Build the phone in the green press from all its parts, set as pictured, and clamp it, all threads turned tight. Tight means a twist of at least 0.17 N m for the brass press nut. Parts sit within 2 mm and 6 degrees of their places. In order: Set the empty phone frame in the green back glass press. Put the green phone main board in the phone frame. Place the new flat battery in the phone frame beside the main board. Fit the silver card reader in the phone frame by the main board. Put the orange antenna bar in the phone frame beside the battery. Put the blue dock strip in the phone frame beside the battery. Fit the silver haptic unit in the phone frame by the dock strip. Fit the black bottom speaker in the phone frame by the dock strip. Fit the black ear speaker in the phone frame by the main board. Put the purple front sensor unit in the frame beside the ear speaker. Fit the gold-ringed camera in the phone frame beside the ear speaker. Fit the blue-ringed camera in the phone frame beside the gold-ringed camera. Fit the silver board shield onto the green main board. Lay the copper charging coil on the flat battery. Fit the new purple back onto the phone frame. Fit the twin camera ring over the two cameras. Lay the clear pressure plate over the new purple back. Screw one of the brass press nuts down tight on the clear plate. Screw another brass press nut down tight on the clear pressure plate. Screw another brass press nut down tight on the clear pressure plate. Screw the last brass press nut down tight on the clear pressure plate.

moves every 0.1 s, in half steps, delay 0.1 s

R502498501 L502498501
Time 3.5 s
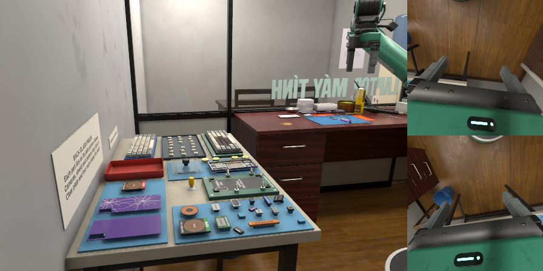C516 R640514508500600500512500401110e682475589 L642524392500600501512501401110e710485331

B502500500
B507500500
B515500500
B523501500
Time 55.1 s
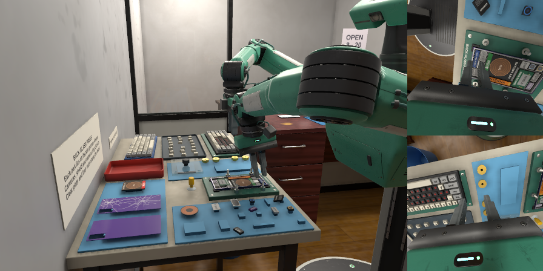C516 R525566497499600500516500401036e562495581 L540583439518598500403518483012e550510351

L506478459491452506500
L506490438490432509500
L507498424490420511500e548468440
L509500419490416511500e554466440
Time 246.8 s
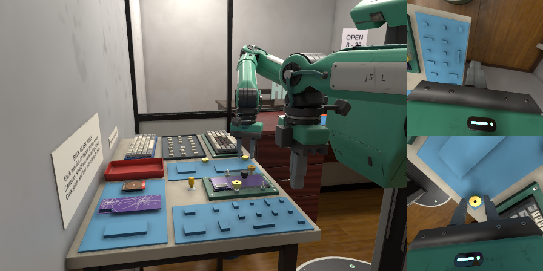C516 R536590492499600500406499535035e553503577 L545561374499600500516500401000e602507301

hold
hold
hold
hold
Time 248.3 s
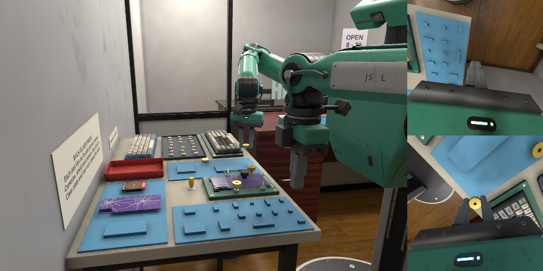C516 R536579491499600500405499530023e556500578 L545561374499600500516500401000e602507301

R505492457500424500500e471490460
R508500444500408500500e459496447
R507500434500400500500e452500438
R508498428498396501500e453502432
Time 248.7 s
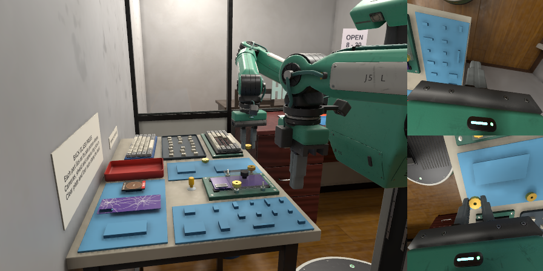C516 R537577481499600501404499473023e550498571 L545561374499600500516500401000e602507301

R508498423498394501500e452506428
R507498424498396501500e456510427
R507500426500396500500e458512426
R507500426500396500500e461516425
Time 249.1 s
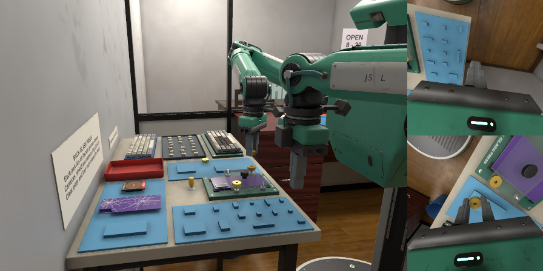C516 R537577465499600500448499414023e540498556 L545561374499600500516500401000e602507301

R507498426498396501500e465518424
R507498426498396501500e468520428
R507498426500396500500e470522425
R507498426500396500500e474524426
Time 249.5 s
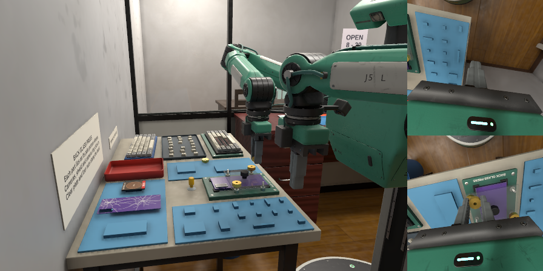C516 R538577448499600500522500402023e532501541 L545561374499600500516500401000e602507301

R508498428498396501500e478524427
R507498434498398501500e483524436
R505498443498402501500e486524442
R505500457501418502500e490522453
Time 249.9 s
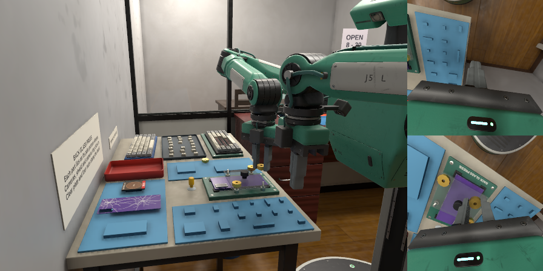C516 R539577433499600500582500443023e527506526 L545561374499600500516500401000e602507301

R504502470499438502500e493516467
R504512484498462501500
R501520496500484500500
R500522500500496500500
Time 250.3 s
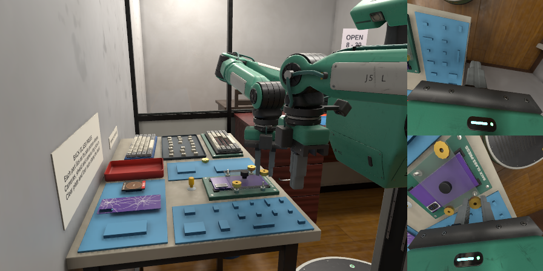C516 R539579427499600499598501479023e526509518 L545561374499600500516500401000e602507301

R501518502
R502510501
hold
hold
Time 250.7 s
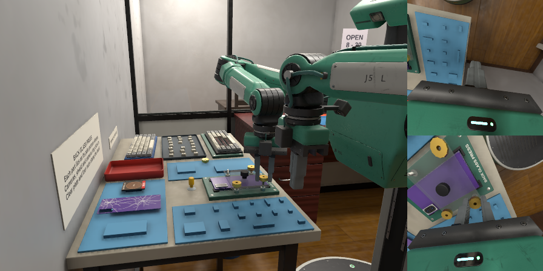C516 R539582427499600499598501480023e525512518 L545561374499600500516500401000e602507301

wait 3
R501498504
hold
R501498504
hold
hold
R501506502
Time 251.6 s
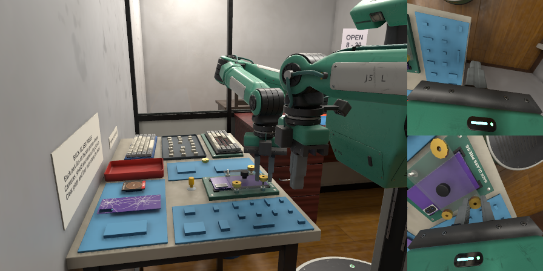C516 R539582428499600499598501480023e525512518 L545561374499600500516500401000e602507301

R501512502500508500490
R501510502500546500500
R501504504500588500500e503486497
R501500504500610500500
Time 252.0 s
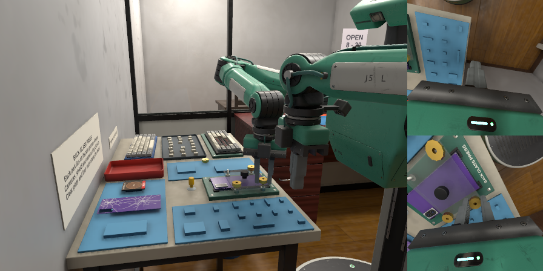C516 R539584427499600499595501467022e525513518 L545561374499600500516500401000e602507301

R501500504500614500500
R501500504500616500500e507478494
R501500504500616500500
R501500504500616500500
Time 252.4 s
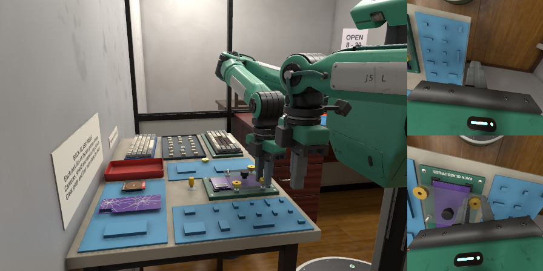C516 R539584427499600499541500409022e526508517 L545561374499600500516500401000e602507301

R501500504500616500500e510474491
R501500504500614500500
R501500504500616500500
R501500504500616500500e512470491
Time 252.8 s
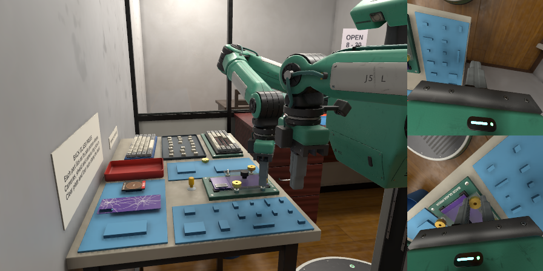C516 R539584427499600500460499408022e528502515 L545561374499600500516500401000e602507301

R501500504500616500500
R501500504500616500500
R501500504500616500500e515468486
R501500504500616500500
